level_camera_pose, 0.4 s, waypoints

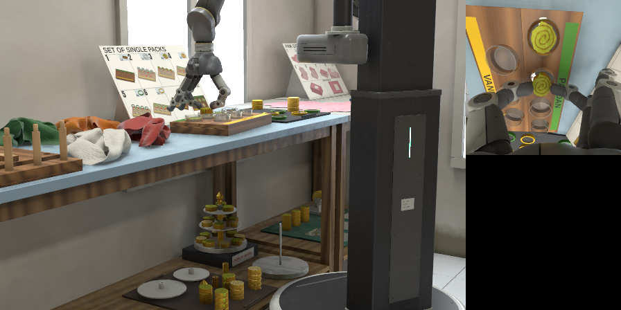R -89 208 2088, 0 100 0, -90 0 44, 29, tips 0 -30 158, 30 110 169, 0 22 160, -30 106 171. Base. Camera 277, 0 17 99, 100 1 0
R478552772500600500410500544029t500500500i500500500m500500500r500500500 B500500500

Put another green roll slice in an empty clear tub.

R478554772500600500410500544014t500502500i500504497m500496498
